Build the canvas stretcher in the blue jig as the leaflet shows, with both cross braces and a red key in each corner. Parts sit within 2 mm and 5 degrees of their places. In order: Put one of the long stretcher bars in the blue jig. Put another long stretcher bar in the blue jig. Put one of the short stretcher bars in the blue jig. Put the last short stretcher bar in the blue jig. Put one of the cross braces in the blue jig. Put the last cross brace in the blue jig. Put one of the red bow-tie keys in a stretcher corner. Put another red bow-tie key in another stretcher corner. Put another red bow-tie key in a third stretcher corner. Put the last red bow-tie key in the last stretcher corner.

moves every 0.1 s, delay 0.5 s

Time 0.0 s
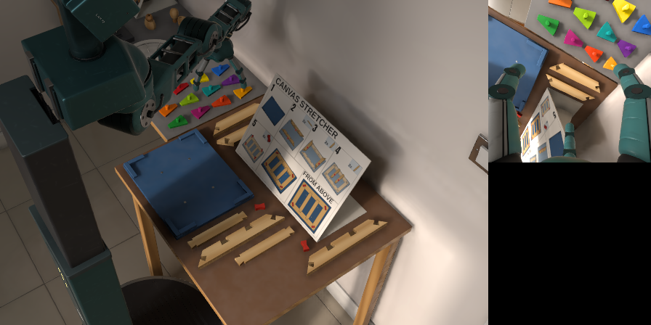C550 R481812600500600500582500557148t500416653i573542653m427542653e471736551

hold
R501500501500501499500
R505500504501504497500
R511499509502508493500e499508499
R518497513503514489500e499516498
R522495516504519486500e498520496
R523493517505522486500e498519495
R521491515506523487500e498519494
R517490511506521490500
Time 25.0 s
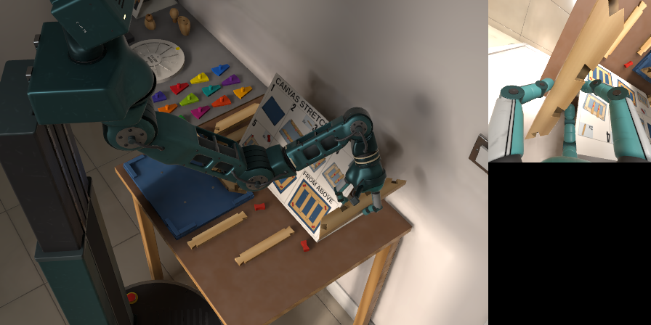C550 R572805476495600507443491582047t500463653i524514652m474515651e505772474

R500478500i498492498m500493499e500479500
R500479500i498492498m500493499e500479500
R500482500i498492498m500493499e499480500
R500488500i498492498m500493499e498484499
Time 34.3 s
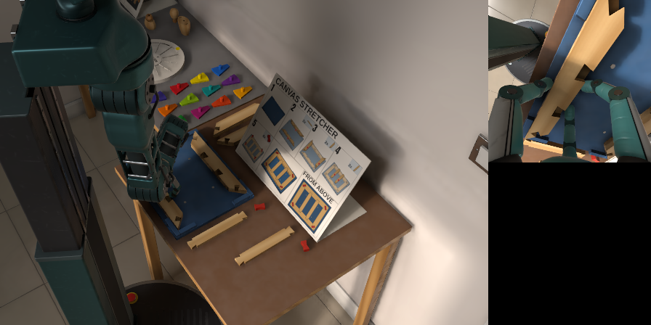C550 R439857522502600502583497555051t500460653i526515652m472516651e443779469

R500495500t500502500i499499500
R500490500
R500486500
R501484502500501500500t500497500i502501500m498501500
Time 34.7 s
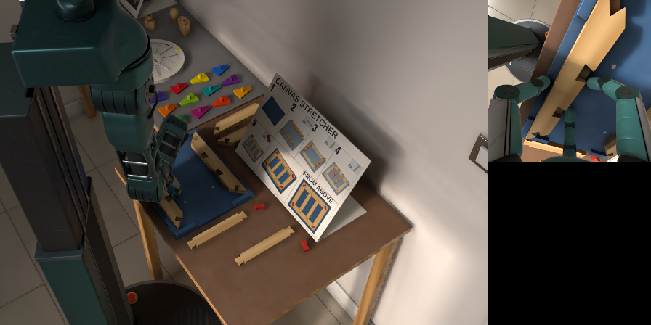C550 R438857522502600502583497555070t500455653i537521652m463521652e443779469

R505481506500504500500
R511478514500509501500
R519476525500517501500
R526475534500522501500
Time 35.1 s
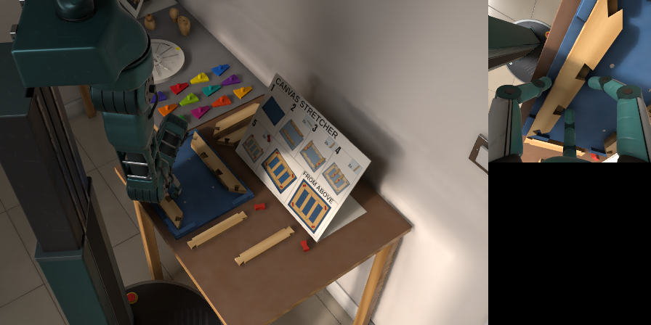C550 R438855522502600502583497555068t500458653i537521652m463521652e443779468

R528475537500525500500
R529476538500525500500
R529476538500525500500
R529475538500524501500
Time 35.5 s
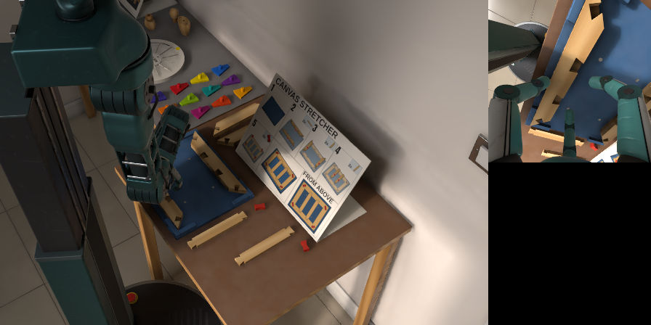C550 R440847525502600502586498550072t500455653i538522652m461522652e443779468

R528475538500523501500
R529475539500522500500
R528476539500522500500
R528476538500522500500
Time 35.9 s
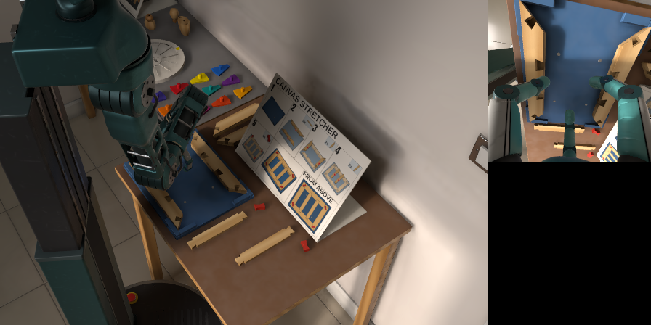C550 R451837539501600501598498519073t500455653i539522652m461522652e448777479

R528476538501521500500
R528475538501520500500
R528475539500520500500
R528475539500520500500
